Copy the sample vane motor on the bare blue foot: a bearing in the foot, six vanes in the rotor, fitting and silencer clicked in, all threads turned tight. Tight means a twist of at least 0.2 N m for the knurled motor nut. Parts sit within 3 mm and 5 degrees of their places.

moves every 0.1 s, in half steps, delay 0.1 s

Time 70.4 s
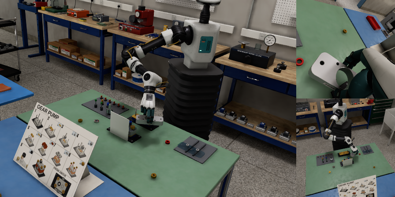C526 R522696592500600500498500400052t515513624i523581625m506580626r490543556l478542551e487638693

B481528417
B482527420
R503496497501500502500 B482526423
B484524429
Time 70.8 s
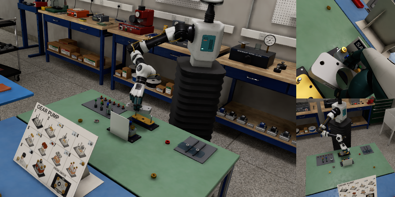C526 R504696628500600500472500404052t515513624i523581625m506580626r490543556l478542551e495638731

B485521437
B487518446
B489514456
B492511467
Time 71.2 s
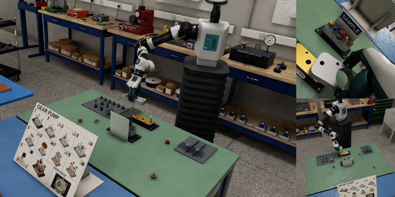C526 R497696656500600500455500411052t515513624i523581625m506580626r490543556l478542551e508639759

B495507479
B498503490
hold
hold
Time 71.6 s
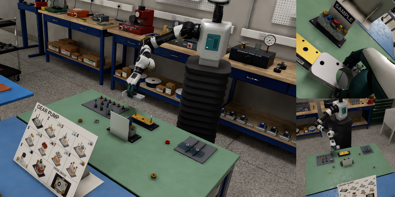C526 R496696667500600500449500414052t515513624i523580625m506580626r490543556l478542551e514639768

hold
hold
hold
R516484481500502500500
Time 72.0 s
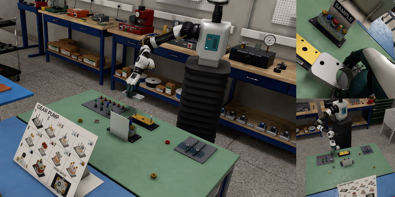C526 R496696666500600500449500414052t515513624i523580625m506580626r490543556l478542551e513639768

R526478458500504500500
R538478437500506500500
R545486429500506500500
R548494424500508500500
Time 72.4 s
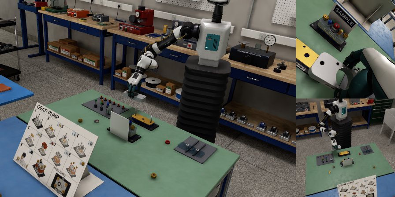C526 R499693661500600500447500415052t515513624i523580625m506580626r490543556l478542551e523655761

R555502416500508500500
R555512414500510500500
R553522423500508500500
R541530442
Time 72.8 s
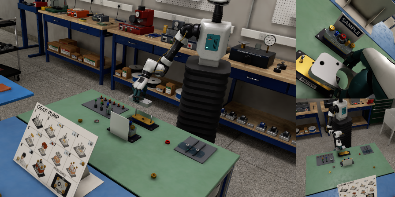C526 R509695645501600500442500418052t515513624i523580625m506580626r490543556l478542551e546675736

R525534466500504503500
R512532483498504501500
R506518495
R503504500
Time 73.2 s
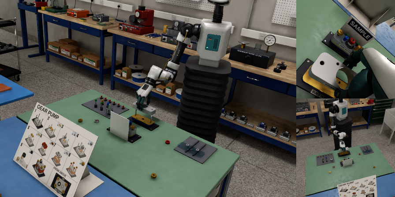C526 R514702636500600500440500420052t515513624i523580625m506580626r490543556l478542551e558678726

hold
hold
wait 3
R502492503
hold
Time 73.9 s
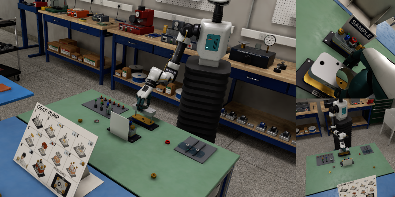C526 R514703636500600500439500420052t515513624i523580625m506580626r490543556l478542551e559678726

R502492503
hold
hold
Rt500523496i500489499
hold
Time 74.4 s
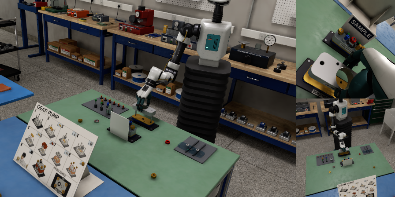C526 R514703637500600500439500420052t515513624i523580625m506580626r490543556l478542551e559678727

R504498502
R504502502
R504504502
R503504500
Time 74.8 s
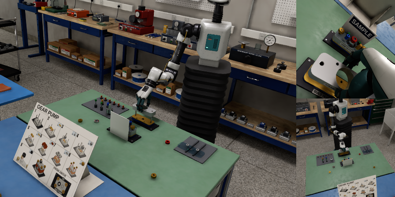C526 R515704637500600500439500420052t514513624i524580625m506581626r490543556l478542551e559678727

R503504500
R503506500
R502506503
R502504503
